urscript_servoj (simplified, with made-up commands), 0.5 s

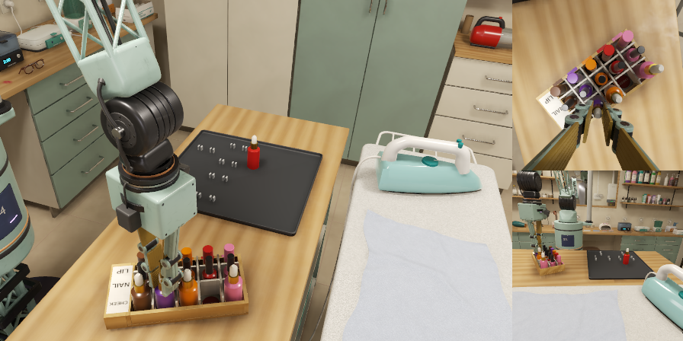R joints 10 35 121 0 24 -82, 658 -115 101, 0 0 -100, 95 -32 0, 20. Torso joints 148. Camera 956 -569 729, -22 78 -58, 95 30 4
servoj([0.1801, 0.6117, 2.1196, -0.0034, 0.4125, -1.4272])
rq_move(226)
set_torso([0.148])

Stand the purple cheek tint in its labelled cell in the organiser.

servoj([0.1805, 0.6126, 2.1215, -0.0032, 0.4103, -1.4277])
rq_move(205)
